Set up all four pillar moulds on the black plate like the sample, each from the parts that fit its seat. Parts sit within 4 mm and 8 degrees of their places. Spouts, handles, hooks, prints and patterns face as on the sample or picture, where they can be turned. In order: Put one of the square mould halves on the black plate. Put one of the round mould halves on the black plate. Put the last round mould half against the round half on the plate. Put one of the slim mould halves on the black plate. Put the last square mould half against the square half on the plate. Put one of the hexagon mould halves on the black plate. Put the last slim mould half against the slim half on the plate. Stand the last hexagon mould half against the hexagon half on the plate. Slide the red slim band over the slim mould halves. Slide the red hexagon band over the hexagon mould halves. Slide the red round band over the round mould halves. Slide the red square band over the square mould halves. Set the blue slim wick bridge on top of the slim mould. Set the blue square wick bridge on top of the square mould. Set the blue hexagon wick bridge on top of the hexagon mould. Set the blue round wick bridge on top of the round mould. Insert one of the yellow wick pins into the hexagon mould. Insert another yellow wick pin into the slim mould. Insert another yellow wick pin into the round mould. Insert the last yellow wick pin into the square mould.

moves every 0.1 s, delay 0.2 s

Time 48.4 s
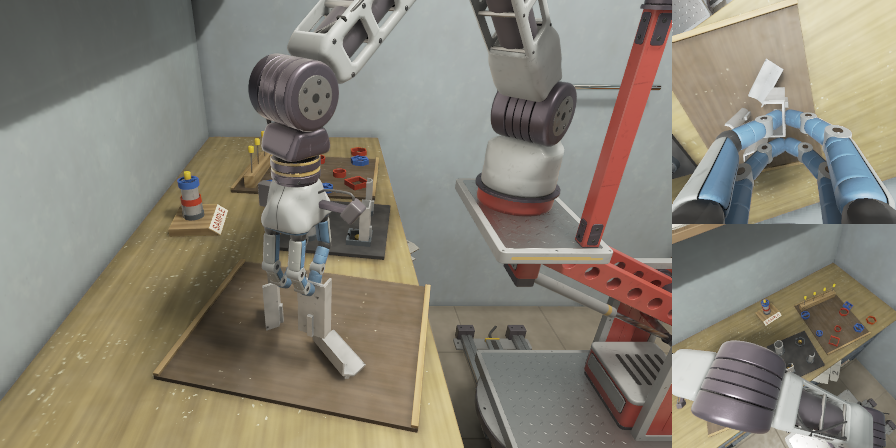C528 R492588377500600499454499411000t518494646i518507646m482506646r482496646e553475431

R509489549500518500500
R511494553501519500500
R511496555501520500500
R511496555501521499500
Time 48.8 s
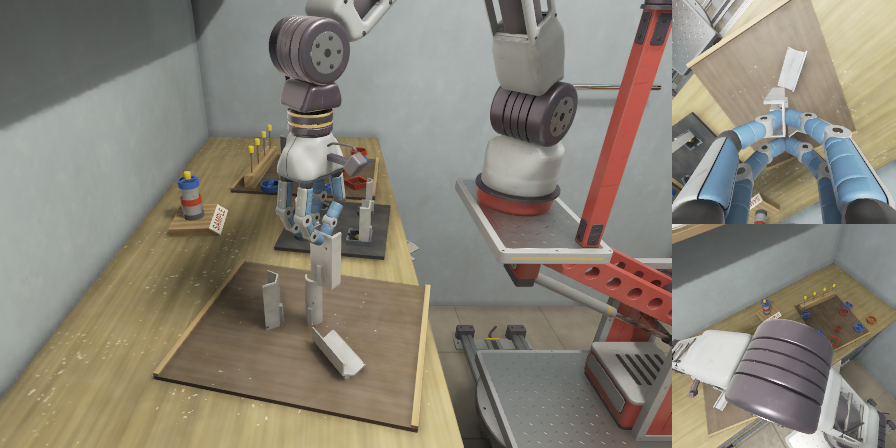C528 R496581397500600499434499425000t518494646i518507646m482506646r482496646e560465444

R511496556500521499500
R511496555500521500500
R511496555501520500500
R511495555501520500500
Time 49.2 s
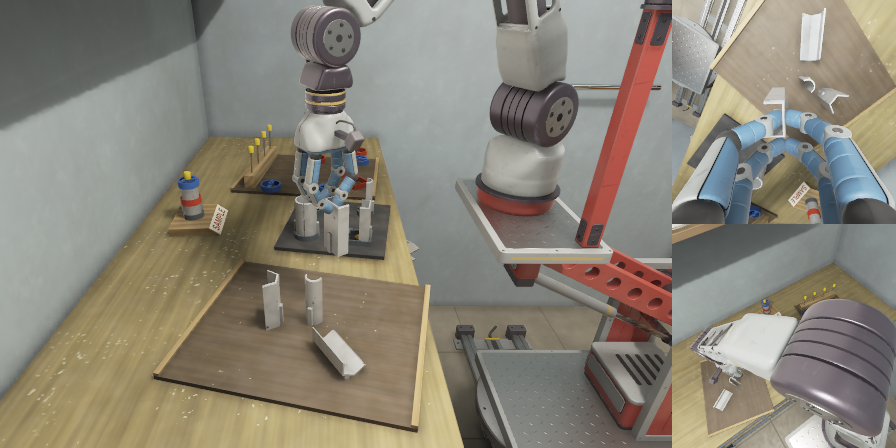C528 R500579419500600499415500447000t518494646i518507646m482506646r482496646e566459457

R511495556500520500500
R512495556500521500500
R511496556501521499500
R511496554501520499500
